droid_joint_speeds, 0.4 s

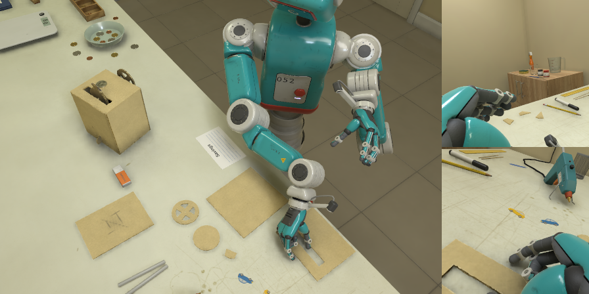R joints 75 -8 -59 52 6 -70 112, 531 54 9, 42 42 -80, 71 -71 0, 21, tips 11 10 82, 10 52 83, 4 29 49, -6 26 44, -14 26 39. L joints 51 19 -14 144 7 -101 75, 396 111 191, 70 -48 -53, -70 -60 -38, 63, tips 10 8 81, 14 -69 82, 3 -70 83, -8 -70 80, -19 -69 68. Torso joints 183. Camera 876 -46 738, -63 -12 -77, -18 98 0

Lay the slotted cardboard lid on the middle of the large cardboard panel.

[0.00, 0.00, 0.00, -0.02, 0.00, 0.01, 0.00, 0.84, 0.004, 0.020, 0.002, 0.000, -0.024, 0.000, 0.000, 0.000, 0.000, 0.000, 0.000, 0.000, 0.000, 0.000, 0.000, 0.00, 0.00, 0.00, 0.00, 0.00, 0.00, 0.00, 0.00, 0.000, 0.000, 0.000, 0.000, 0.000, 0.000, 0.000, 0.000, 0.000, 0.000, 0.000, 0.000, 0.000, 0.000, 0.000, 0.000]
